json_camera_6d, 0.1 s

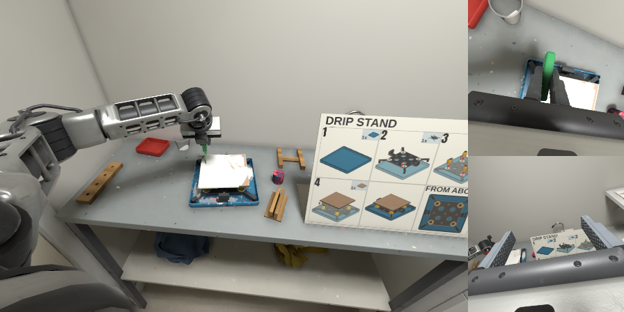R 344 -137 39, 6 -45 89, 100 4 -5, 110. L -96 -48 672, -3 35 94, 100 -3 4, 13. Base. Head 33 38. Camera 501, 0 -79 -61
{"right": {"position": [0.344, -0.137, 0.039], "rotation": [0.008, -0.893, -0.450, 0.998, 0.036, -0.053], "gripper": 0.110}, "left": {"position": [-0.096, -0.048, 0.672], "rotation": [-0.044, -0.937, 0.345, 0.999, -0.030, 0.044], "gripper": 0.013}, "base": [0.000, 0.000, 0.000], "head": [0.577, 0.661]}

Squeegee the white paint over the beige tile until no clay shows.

{"right": {"position": [0.344, -0.137, 0.039], "rotation": [0.008, -0.893, -0.450, 0.998, 0.036, -0.053], "gripper": 0.110}, "left": {"position": [-0.108, -0.047, 0.671], "rotation": [-0.043, -0.937, 0.346, 0.999, -0.030, 0.044], "gripper": 0.000}, "base": [0.000, 0.000, 0.000], "head": [0.575, 0.659]}
